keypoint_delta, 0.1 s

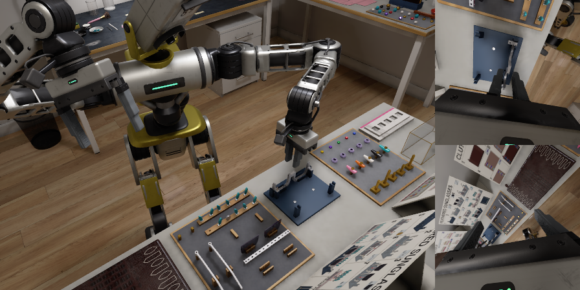R -217 366 459, 31 90 -32, -94 34 6, 110. L 184 667 674, -1 100 0, -57 0 82, 20. Base. Camera 799, -3 66 75, 100 5 0

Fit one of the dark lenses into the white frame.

R500500500 L491490480 B500500500
